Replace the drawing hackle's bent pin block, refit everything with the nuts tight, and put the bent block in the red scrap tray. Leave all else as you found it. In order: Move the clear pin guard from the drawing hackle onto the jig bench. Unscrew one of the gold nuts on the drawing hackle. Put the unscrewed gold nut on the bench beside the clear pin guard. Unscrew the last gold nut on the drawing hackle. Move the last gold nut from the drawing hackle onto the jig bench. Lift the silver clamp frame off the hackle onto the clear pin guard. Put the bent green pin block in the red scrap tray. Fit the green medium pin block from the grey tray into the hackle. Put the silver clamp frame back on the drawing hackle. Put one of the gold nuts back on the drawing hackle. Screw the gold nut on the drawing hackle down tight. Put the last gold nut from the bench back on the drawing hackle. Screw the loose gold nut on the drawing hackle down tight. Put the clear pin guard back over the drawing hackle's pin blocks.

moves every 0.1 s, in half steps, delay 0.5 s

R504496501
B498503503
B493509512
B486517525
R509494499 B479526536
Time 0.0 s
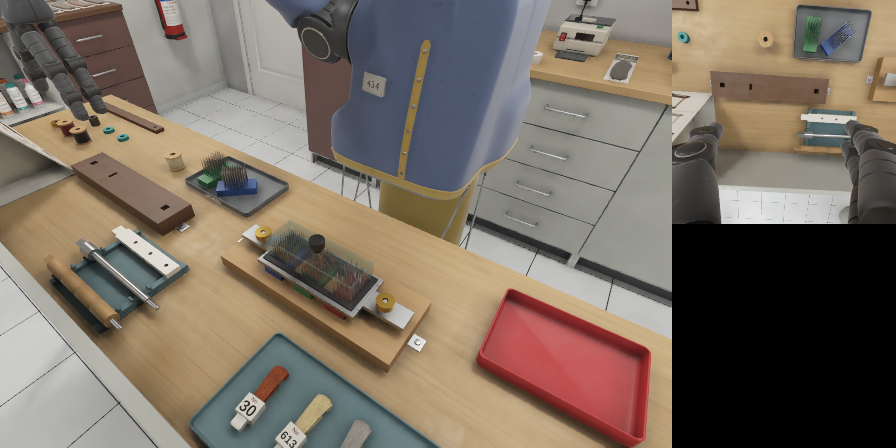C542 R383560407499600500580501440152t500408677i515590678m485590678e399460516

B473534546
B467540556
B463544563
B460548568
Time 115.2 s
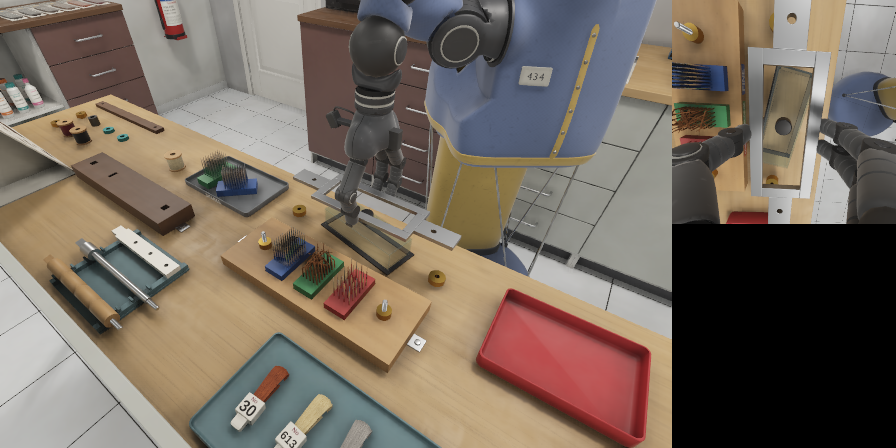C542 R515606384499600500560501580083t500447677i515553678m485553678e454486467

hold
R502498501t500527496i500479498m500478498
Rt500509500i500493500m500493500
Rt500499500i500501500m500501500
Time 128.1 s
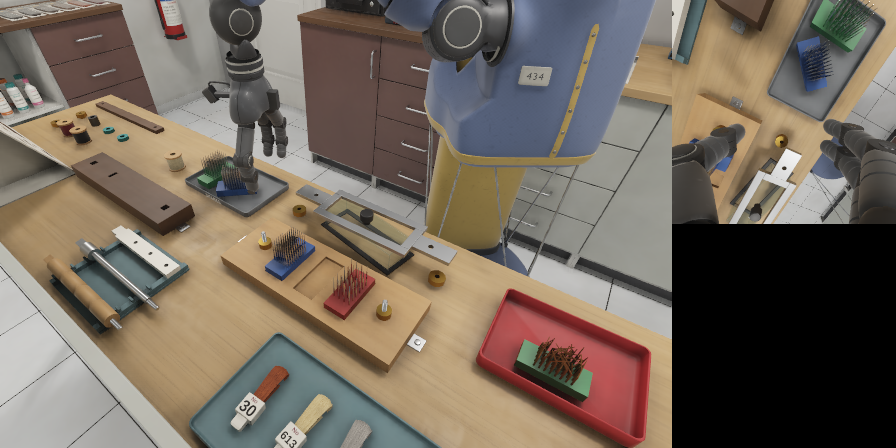C542 R457597413501600502531498595101t500437676i515561678m485561678e461477516

R430504564501520503500
R448516545501516503500
R475526521501510503500
R494522506
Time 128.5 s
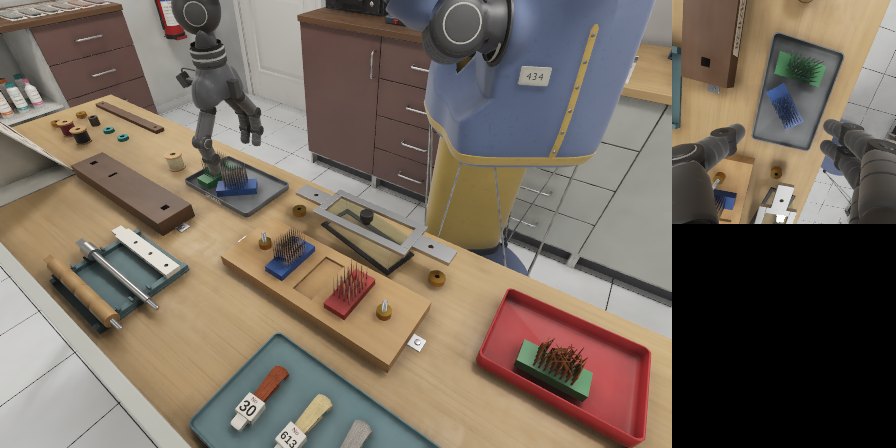C542 R441597427502600501547498588101t500437676i515561678m485561678e465477529

R501508503501502503500
hold
hold
hold
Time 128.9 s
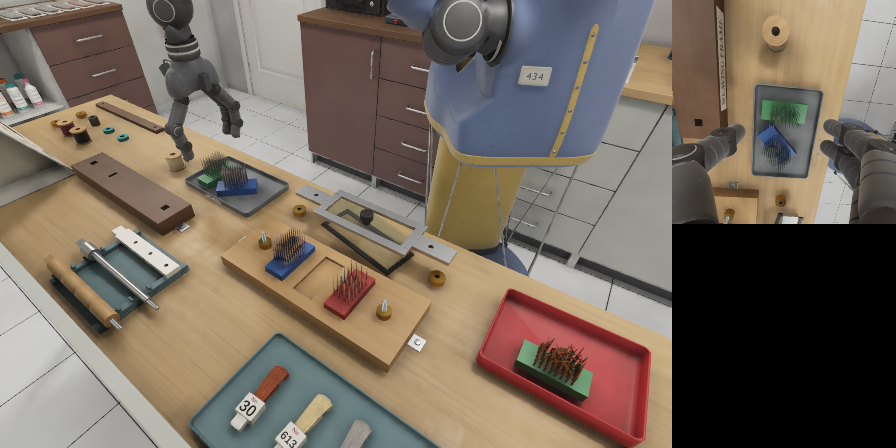C542 R428600438502600501559498581101t500437676i515561678m485561678e466478534

hold
hold
R503498499
hold
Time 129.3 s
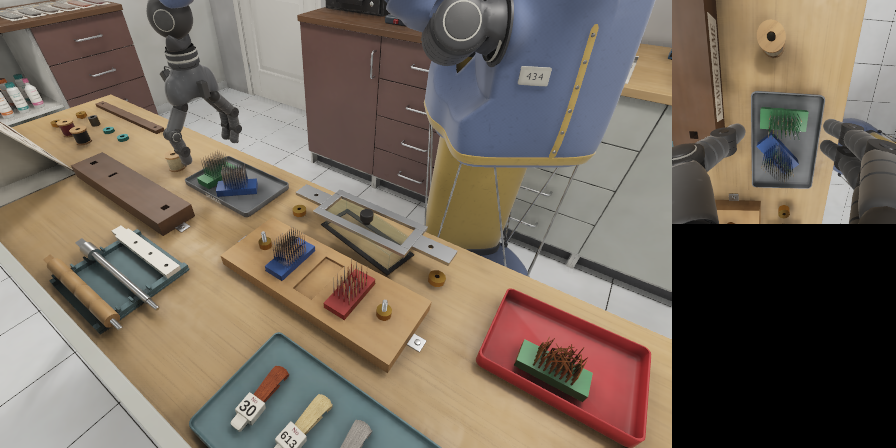C542 R427603439501600502560498580101t500437676i515561678m485561678e465479534

hold
R504512501500502500500t500503500i500497500m500498500
R506532502t500506500m500497500
R504552501500502500500t500502500
R504560501500504500500t500505500i500497500m500497500
R504548501t500499500i500499500m500499500
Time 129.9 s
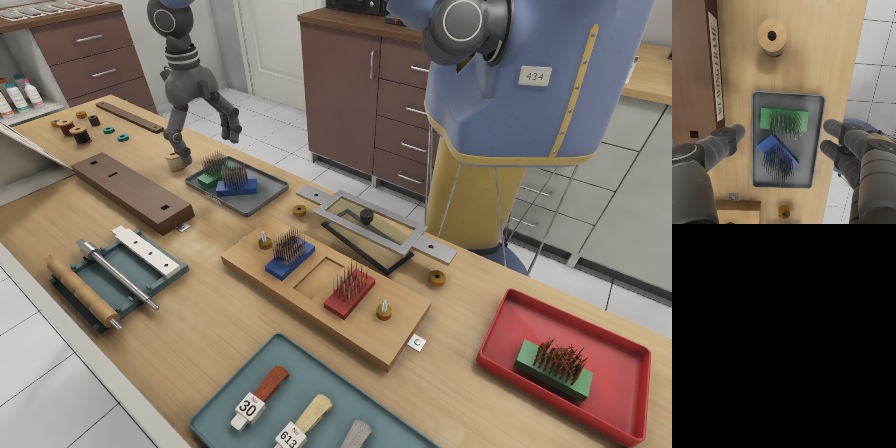C542 R427603438501600502560498580101t500437676i515561678m485561678e465479533

R502530501
R502512501i500501500m500501500
hold
hold
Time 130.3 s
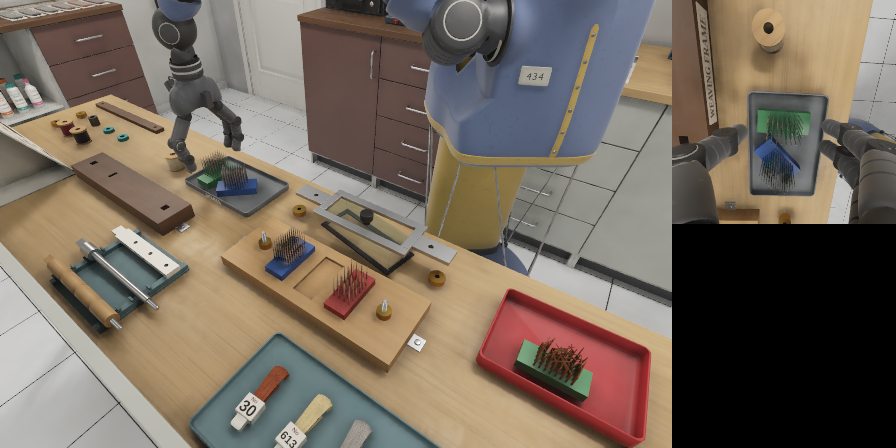C542 R428613439502600502562498578095t500441676i515558678m485558678e461484532

Rt500499500
R503498503t500501500i500499500m500499500
R506498506t500506500i500495500m500495500
R509496511t500515500i500489500m500489500
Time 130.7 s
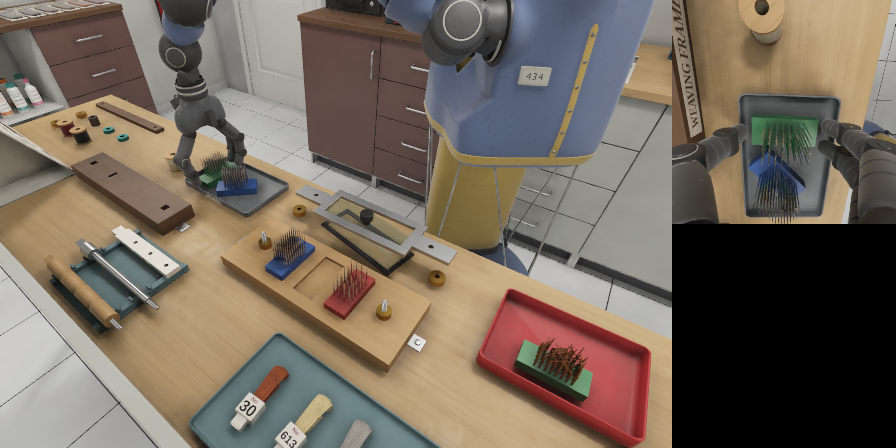C542 R428618438502600502562498578095t500441676i515558678m485558678e460486531

R508496509t500523498i500483499m500483499
Rt500498500i500501500m500501500
Ri500505500m500505500
Rt500488501i500509501m500509501
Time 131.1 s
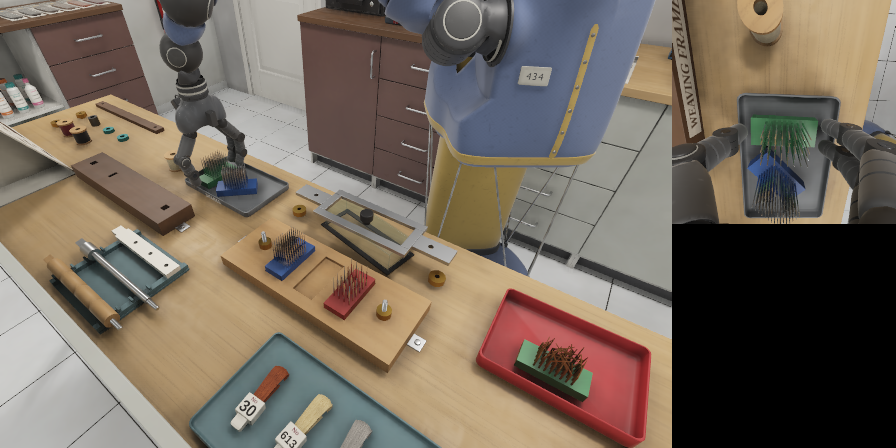C542 R428618439501600502562498578091t500442676i515556678m485556678e460486532

Rt500495500i500508500m500508500
R503498503t500499500i500505500m500502500
R508496507i500501500
R515494513i500498500m500498500
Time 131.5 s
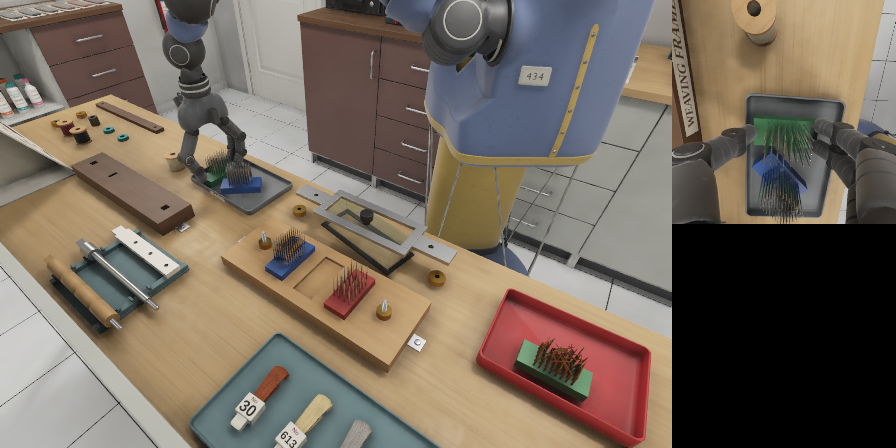C542 R429617440501600502562498578081t500447677i515551678m485551678e461485533

R515494513t500501500
R511496512
R506498506
hold
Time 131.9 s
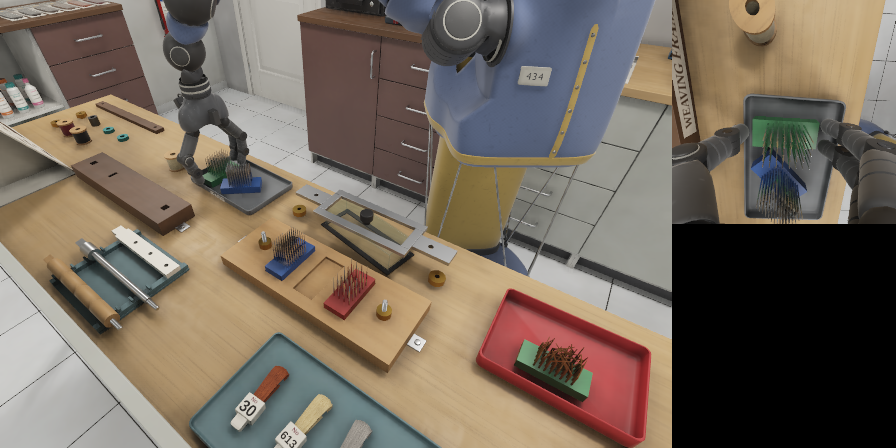C542 R429618441501600502562498578093t500442677i515558678m485557678e461485533

hold
R502498501500502500500
R503500499
R501504498t500501500
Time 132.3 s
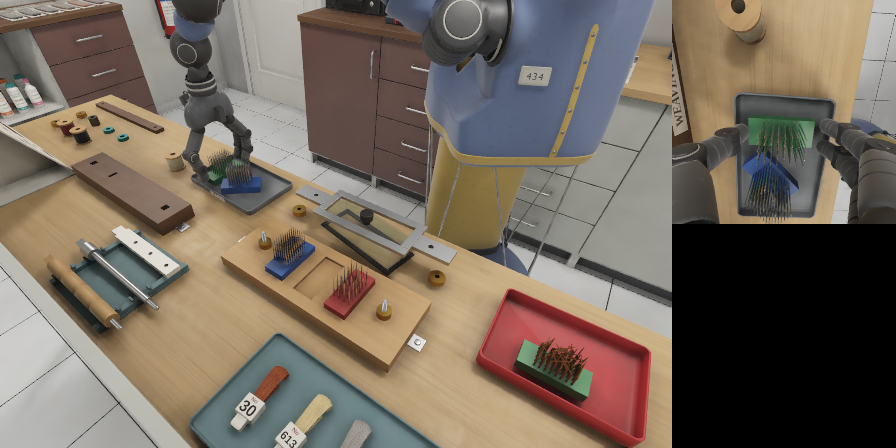C542 R431618443501600502562498578091t500443677i515556678m485556678e462484535

R500508500
R502506501
hold
hold
R502498501t500504500i500496500m500496500
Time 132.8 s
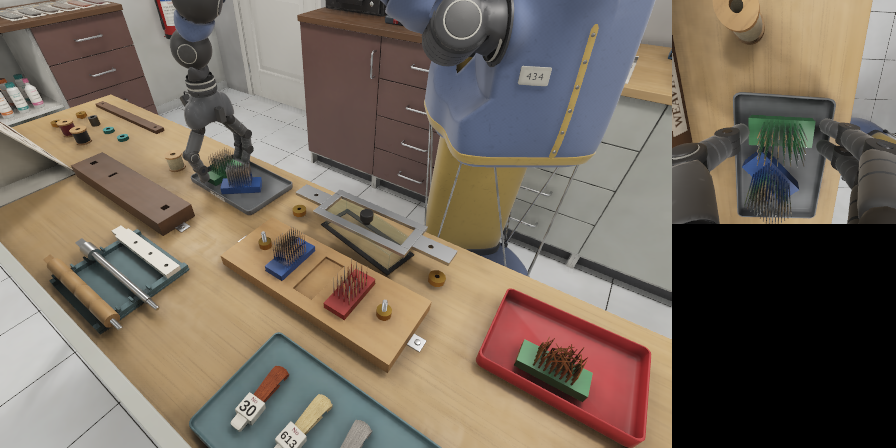C542 R431618442501600502563498578091t500443677i515556678m485556678e462485535

R502500501t500505500i500495500m500495500
Rt500499500i500495500m500495500
Rt500506500i500495500m500495500
Rt500520498i500486499m500486499
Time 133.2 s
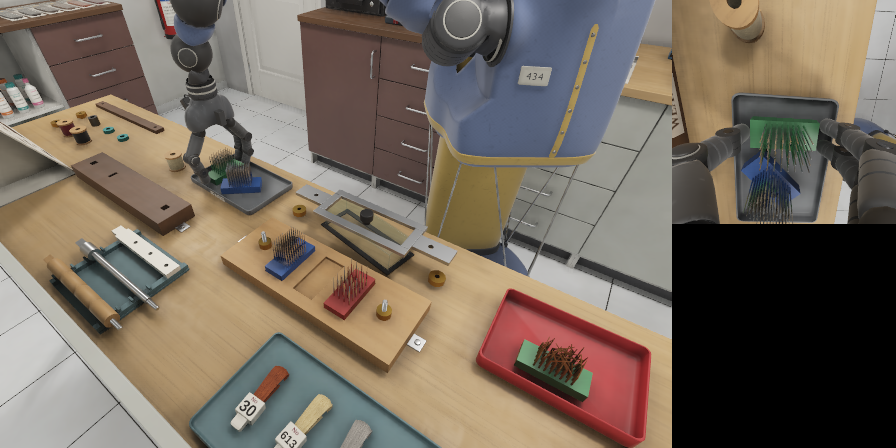C542 R431619442501600502563498578090t500444677i515556678m485556678e461485535

Rt500533494i500477497m500477497
Rt500535493i500474497m500474497
R502496501t500536492i500472496m500472496
R504484501
R504466501t500535493
R502442501
R500420500
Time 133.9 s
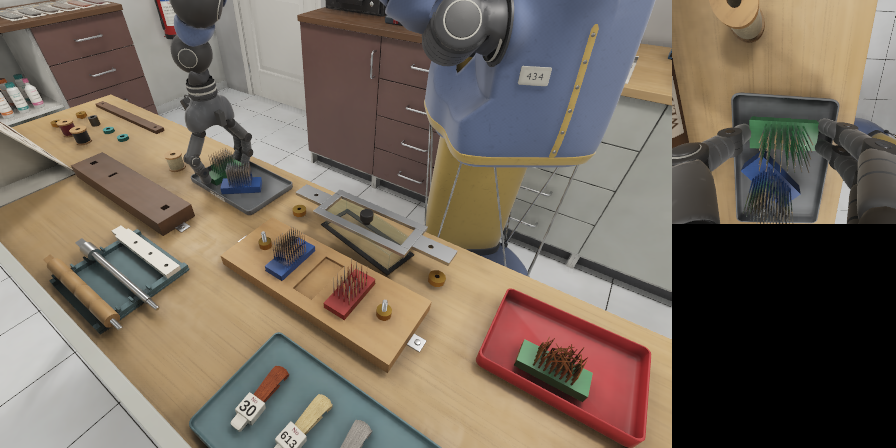C542 R431620442501600502563498578084t500447676i515553678m485553678e461485535

R503404499
R509400490
R526420464
R542448438
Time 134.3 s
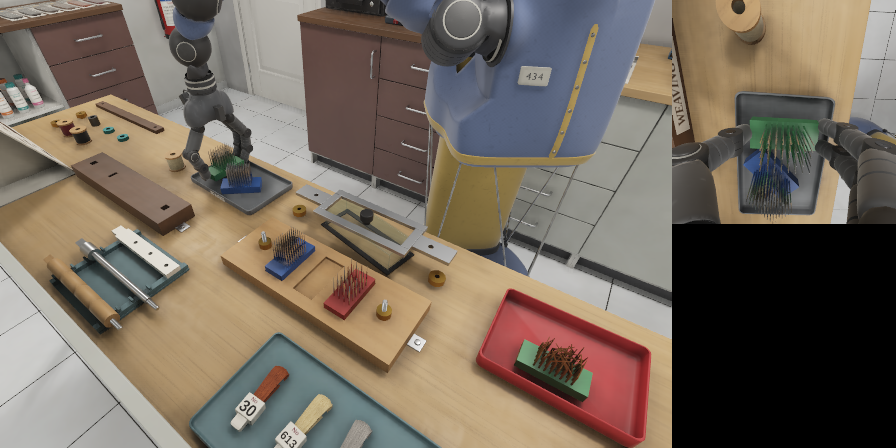C542 R431611442501600502563498578083t500447676i515553678m485553678e464482536

R555478418500498500500
R560492414
R563496413
R563496413499498497500
